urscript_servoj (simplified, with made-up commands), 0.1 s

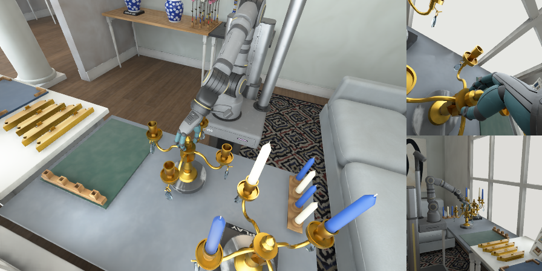R joints 15 -13 12 134 -29 30 51, 411 -50 192, -2 1 -100, 85 -53 -2, 34, tips 13 16 104, 21 63 105, 5 62 105. Torso joints 494. Base. Camera 812 114 656, -69 -20 -70, -34 94 7
servoj([0.2579, -0.2237, 0.2108, 2.3398, -0.5091, 0.5266, 0.8986])
rq_move(148)
set_thumb([0.013, 0.016, 0.104])
set_index([0.021, 0.063, 0.105])
set_middle([0.005, 0.062, 0.105])
set_torso([0.494])
set_base([0.000, 0.000, 0.0000])

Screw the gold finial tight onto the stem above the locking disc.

servoj([-0.1187, -0.2511, -0.3183, 2.3577, 0.0239, 0.3884, -0.1556])
rq_move(147)
set_index([0.021, 0.062, 0.105])
